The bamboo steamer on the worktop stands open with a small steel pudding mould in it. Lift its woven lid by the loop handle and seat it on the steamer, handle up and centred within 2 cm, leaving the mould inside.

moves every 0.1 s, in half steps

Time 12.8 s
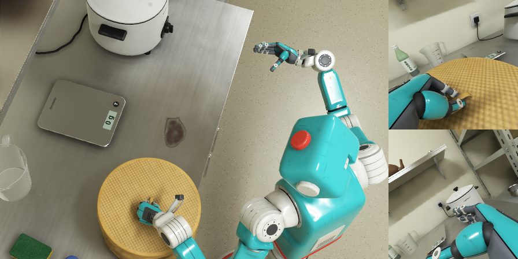C564 R576874480415498448448497585063t510492581i514569582m503570583r492570580l481569568e634894436 L502899383510583555597505476000t510475583i510463583m504471544r494473539l486473535e549892322

L504510499
L502508499
L501508497
L503510497
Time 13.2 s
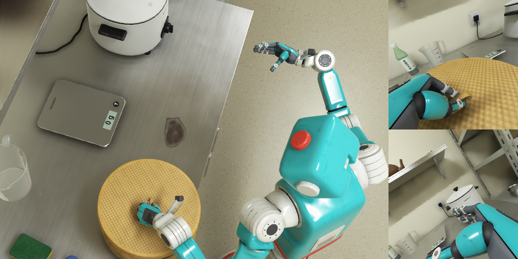C564 R576874480415498448448497585063t510492581i514569582m503570583r492570580l481569568e634894436 L502901383510583555597505476000t510475583i510463583m504471544r494473539l486473535e551893322

L504510499
L502510499
L502510499
L502510499t500490496
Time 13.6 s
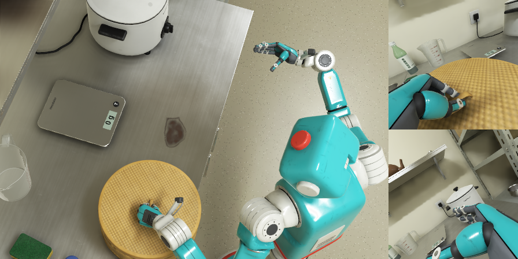C564 R576874480415498448448497585063t510492581i514569582m503570583r492570580l481569568e634894436 L502904383510583555597505476000t511475583i510463584m504471544r494473539l486473535e552894323

L501510497
L503508497
L502496499
L502496499
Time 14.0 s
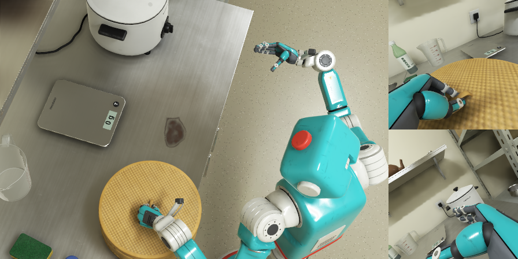C564 R577874480415498448448497585063t510492581i514569582m503570583r492570580l481569568e634893436 L502905383510583555597505476000t511474582i510463584m504471544r494473539l486473535e552894323

hold
hold
hold
hold
Lt499494498i501507498
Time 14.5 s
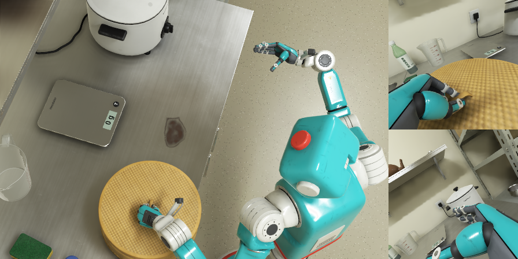C564 R576874480415498448448497585063t510492581i514569582m503570583r492570580l481569568e634894436 L502905383510583555597505476000t511474582i510463584m504471544r494473539l486473535e552894323

Lt500499500i500502500
Lt500502500i500499500
Lt501504500i500497500
Lt500506499i499494499m500500501r500500501
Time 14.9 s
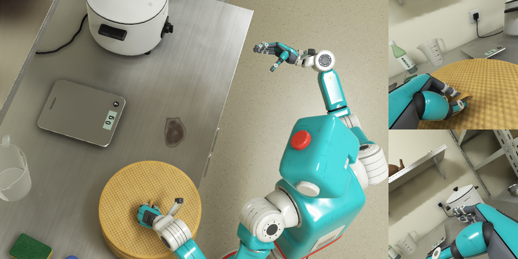C564 R576874480415498448448497585063t510492581i514569582m503570583r492570580l481569568e634894436 L502905383510583555597505476001t511477583i510461584m504471544r494473539l486473535e552894323

Lt500511499i500489498l500500501
Lt499508500i499492499m500500501r500500501l500500502
Li500496500m500500501r500500501l500501503
Lm500500504r500500501l500501503
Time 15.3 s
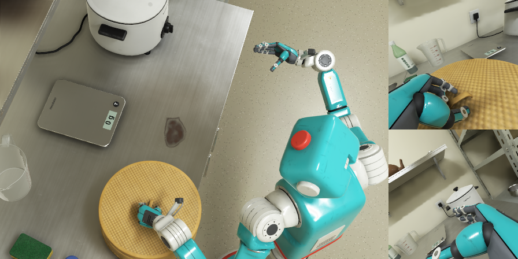C564 R576874480415498448448497585063t510492581i514569582m503570583r492570580l481569568e634894436 L502904383510583555597505476014t510485582i510452583m504471545r494473540l486473537e552894323

Li500501500r500500501
L502496499t499506500i500496500m500500503r500500501
L502488499t499507500r500500501
L502476499t500507500i500494500r500500501
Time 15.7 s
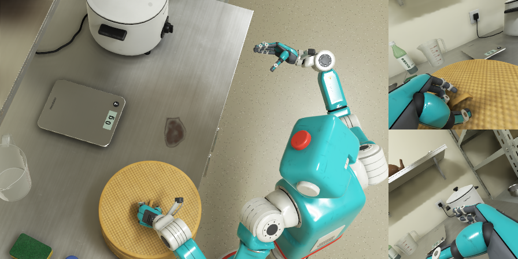C564 R576874480415498448448497585063t510492581i514569582m503570583r492570580l481569568e634894436 L502903384510583555597505476020t510490582i510449583m504471549r494473541l486474539e552894323

L503458497r500500501
L503440497t500504500i500496500r500500501
L502424499t500502500i500497500r500501502
L502418499t500503500i500496500
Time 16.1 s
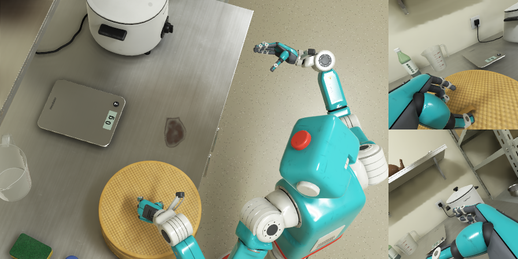C564 R576874480415498448448497585063t510492581i514569582m503570583r492570580l481569568e634894436 L502891383510583555597505476027t510495582i510444583m504471549r494473543l486474539e545890322

L504426499
L504440499t500504500i500496500
L504458499
L504474499
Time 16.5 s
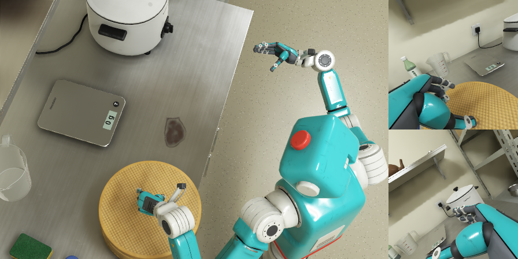C564 R576874480415498448448497585063t510492581i514569582m503570583r492570580l481569568e634894436 L502879383510583555597505476033t510498582i510439583m504471549r494474544l486474539e537885323

L504488499
hold
hold
hold
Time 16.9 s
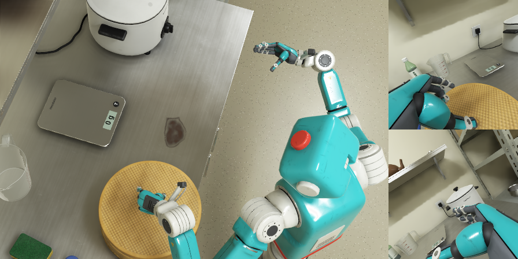C564 R576874480415498448448497585063t510492581i514569582m503570583r492570580l481569568e634894436 L503877383510583555597505476034t510499582i510439583m504471549r494474544l486474539e536884324

hold
hold
hold
hold
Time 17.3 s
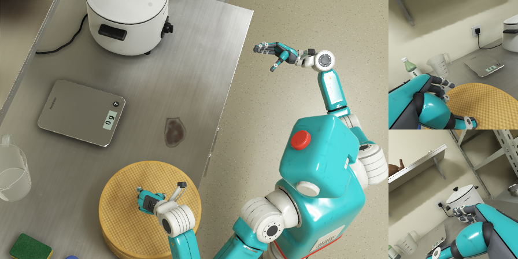C564 R576874480415498448448497585063t510492581i514569582m503570583r492570580l481569568e634894436 L503877383510583555597505476034t510499582i510439583m504471549r494474544l486474539e537884324

hold
hold
hold
hold
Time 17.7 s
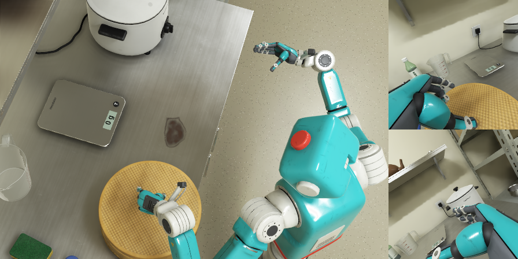C564 R576874480415498448448497585063t510492581i514569582m503570583r492570580l481569568e634894436 L503877383510583555597505476034t510499582i510439583m504471549r494474544l486474539e537884324

done
